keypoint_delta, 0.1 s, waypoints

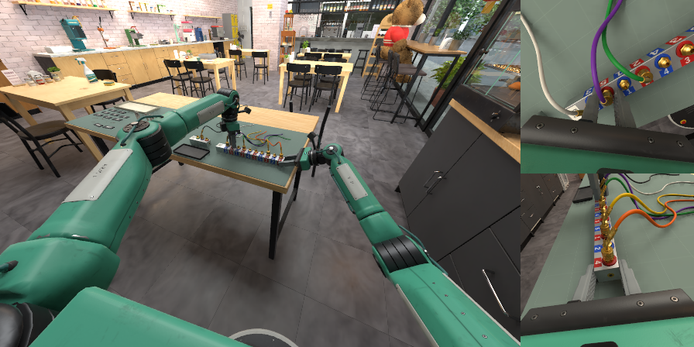R 100 449 624, -86 38 35, 38 0 93, 35. L -131 422 724, 0 100 -1, 43 0 -90, 21. Camera 470, 0 64 77, 100 0 0

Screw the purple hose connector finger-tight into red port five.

R499500500504500510497501490 L500500500500500505498500494
